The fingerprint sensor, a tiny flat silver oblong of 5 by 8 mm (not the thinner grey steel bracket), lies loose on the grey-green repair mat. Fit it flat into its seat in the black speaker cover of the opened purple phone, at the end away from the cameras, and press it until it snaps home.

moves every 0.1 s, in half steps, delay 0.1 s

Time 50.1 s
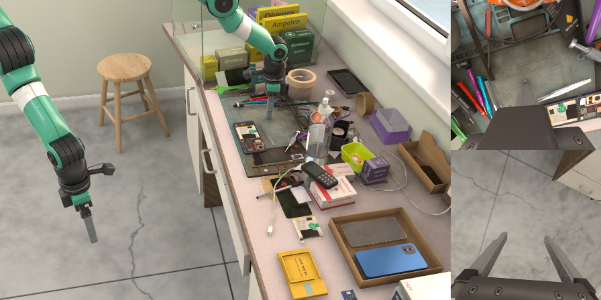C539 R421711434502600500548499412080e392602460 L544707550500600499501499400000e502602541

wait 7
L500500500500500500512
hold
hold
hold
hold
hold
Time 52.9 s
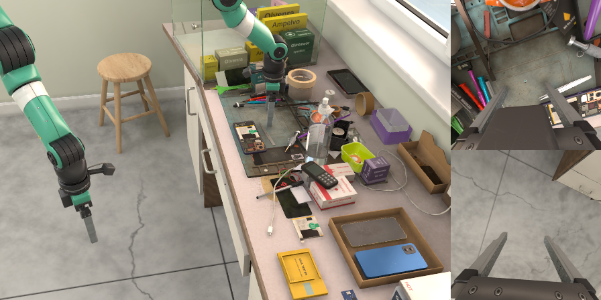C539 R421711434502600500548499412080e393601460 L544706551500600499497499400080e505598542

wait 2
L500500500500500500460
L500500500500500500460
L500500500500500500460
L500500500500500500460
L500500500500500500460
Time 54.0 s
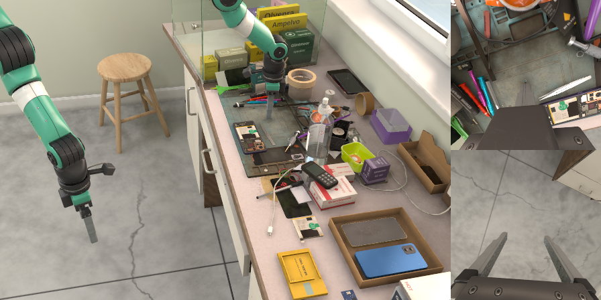C539 R421711434502600500548499412080e392601460 L544706551500600499497499400000e505598542

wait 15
L500500500500500500510
L500500500500500500508
hold
hold
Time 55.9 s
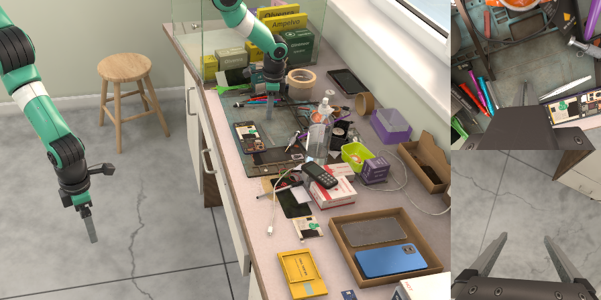C539 R421711434502600500548499412080e392601460 L544706551500600499497499400007e505598542

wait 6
L500500500500500500507
hold
hold
hold
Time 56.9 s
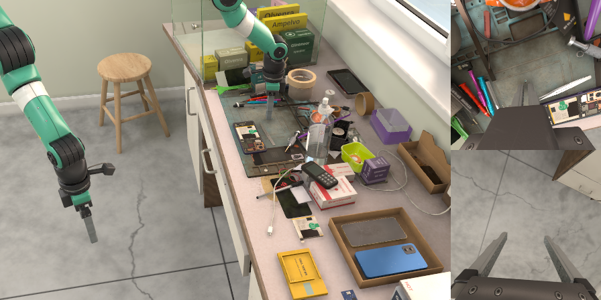C539 R421711434502600500548499412080e392601460 L544706551500600499497499400013e505598542

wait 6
R500502500 L500502500
R500506500e498508501 L500506500e498510497
R500508500e500508500 L500508500e499510498
hold
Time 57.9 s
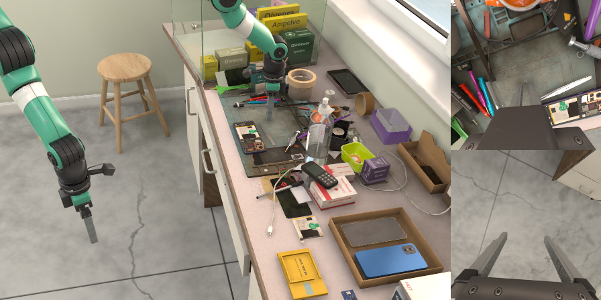C539 R421712434502600500548499412080e392602460 L544707551500600500497499400013e505599542

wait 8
L500500500500500500493
hold
hold
hold
hold
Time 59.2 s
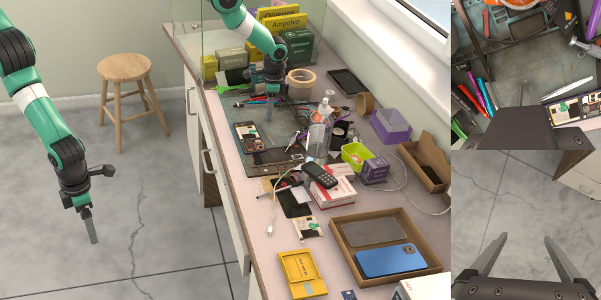C539 R421712434502600500548499412080e392603460 L544707551500600499497499400013e505600542

hold
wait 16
L500500500500500500505
hold
hold
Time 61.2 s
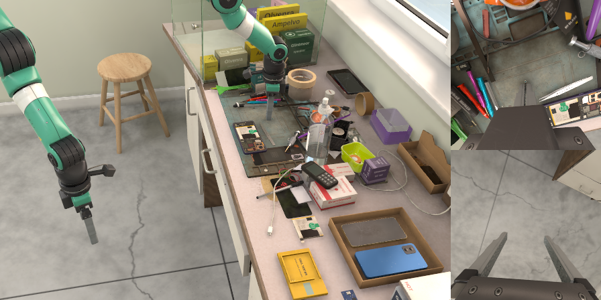C539 R421712434502600500548499412080e392603460 L544707551500600499497499400004e505600542

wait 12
R500496500 L500496500e499498498
R500492500 L500492500e499494498
hold
hold
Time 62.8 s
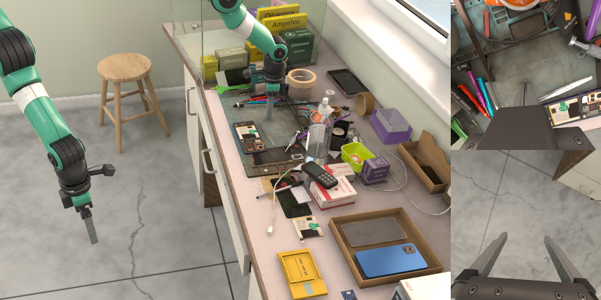C539 R421712434502600500548499412080e392602460 L544706551500600500497500400004e505599542

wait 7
L500500500500500500540
L500500500500500500540
L500500500500500500540
L500500500500500500540
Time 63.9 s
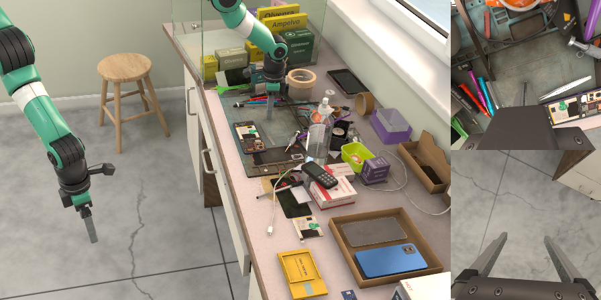C539 R421711434502600500548499412080e392602460 L544706551499600500497500400018e505599542

L500500500500500500540
L500500500500500500540
L500500500500500500535
hold
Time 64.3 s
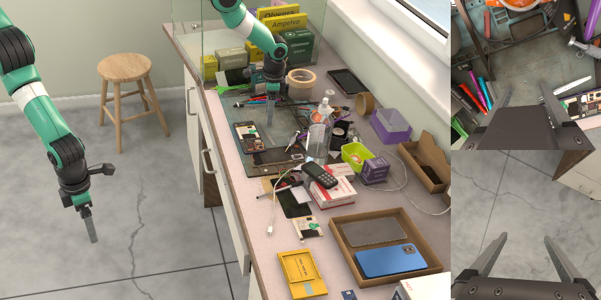C539 R421711434502600500548499412080e392602460 L544706551499600500497500400074e505599542

hold
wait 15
L500500500500500500460
L500500500500500500460
L500500500500500500460
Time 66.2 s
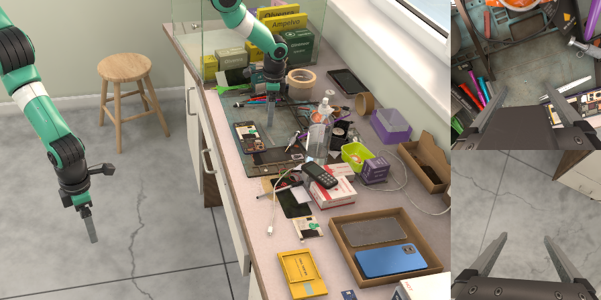C539 R421711434502600500548499412080e392602460 L544706551499600500497500400067e505599542

L500500500500500500460
L500500500500500500460
L500500500500500500466
hold
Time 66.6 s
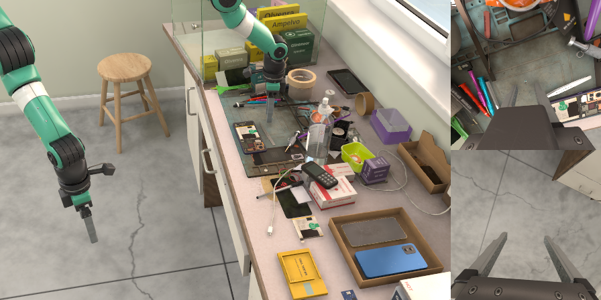C539 R421711434502600500548499412080e392602460 L544706551499600500497500400021e505599542

hold
hold
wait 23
L500500500500500500505
hold
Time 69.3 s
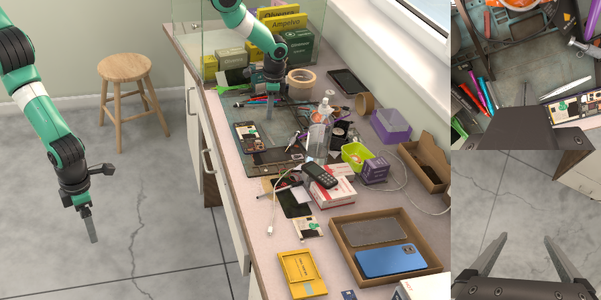C539 R421711434502600500548499412080e392602460 L544706551499600500497500400002e505599542

hold
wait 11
L500500500500500500508
hold
hold
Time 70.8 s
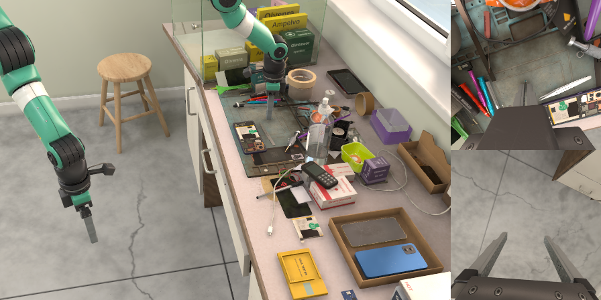C539 R421711434502600500548499412080e392602460 L544706551499600500497500400012e505599542

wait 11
L500500500500500500494
hold
hold
hold
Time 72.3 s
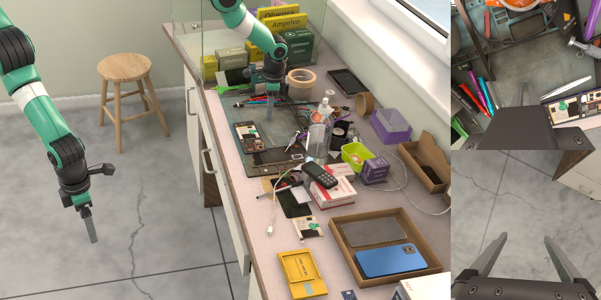C539 R421711434502600500548499412080e392602460 L544706551499600500497500400002e505599542

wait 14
L500500500500500500510
hold
hold
hold
hold
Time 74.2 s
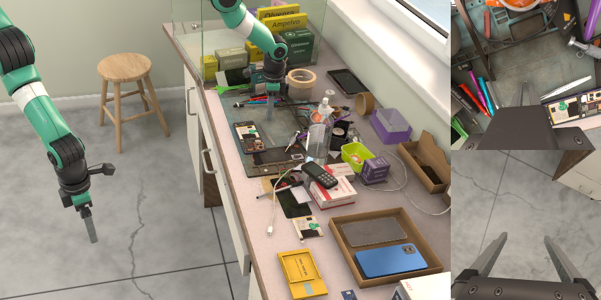C539 R421711434502600500548499412080e392602460 L544706551499600500497500400012e505599542

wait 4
R500504500e502502499 L500504500e502504499
R500508500e502506499 L500508500e502506499
hold
hold
hold
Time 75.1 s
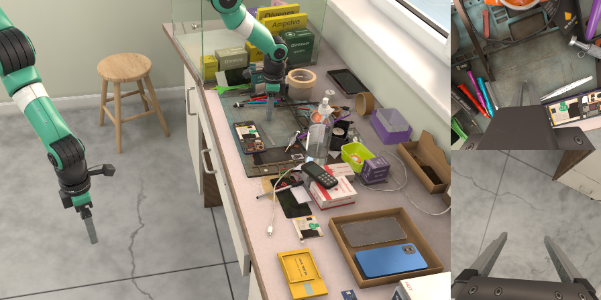C539 R421712434502600500548499412080e392603460 L544707551499600500497500400012e505600542

hold
hold
hold
hold
hold
hold
hold
L498502501
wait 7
L502500499
hold
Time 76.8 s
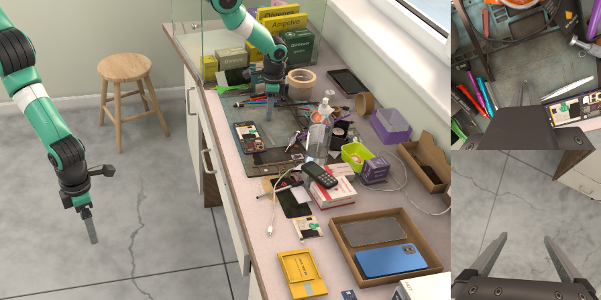C539 R421713434502600500548499412080e392603460 L544707551499600500497500400012e505600542

hold
hold
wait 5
L500500500500500500494
hold
